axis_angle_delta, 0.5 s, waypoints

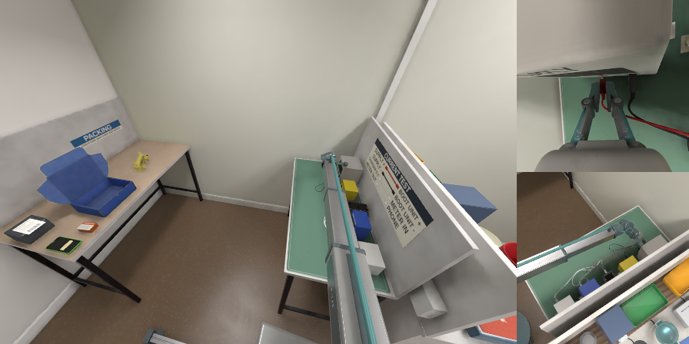R 1187 -67 56, 48 -43 -77, -86 -7 -50, 10. Base. Camera 37 196 877, 74 23 -63, 29 -96 0

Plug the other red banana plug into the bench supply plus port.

position: 0.2 -2.2 0.0; rotation: -0.61 -0.24 -0.76 0.6; gripper: 0.0
base: 0.0 0.0 0.1
